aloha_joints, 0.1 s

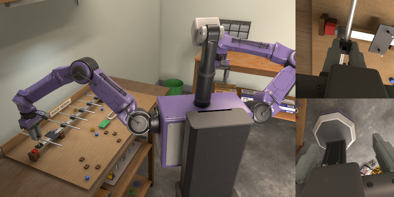R joints 151 51 60 117 -12 -115 95, 380 -188 300, 0 0 -100, 0 -100 0, 94. L joints 155 37 -67 80 30 -68 2, 240 735 125, 0 0 -100, 87 -49 0, 19. Torso joints 645. Base. Camera -676 287 859, 85 -9 -52, -11 -99 -1
[2.700, 0.654, -1.164, 1.389, 0.530, -1.182, 0.030, 0.20, 2.630, 0.898, 1.054, 2.045, -0.207, -1.999, 1.659, 1.00, 0.645, 0.000, 0.000, 0.000]

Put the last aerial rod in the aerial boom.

[2.701, 0.665, -1.164, 1.377, 0.527, -1.186, 0.022, 0.00, 2.631, 0.897, 1.054, 2.045, -0.207, -2.000, 1.660, 1.00, 0.645, 0.000, 0.000, 0.000]
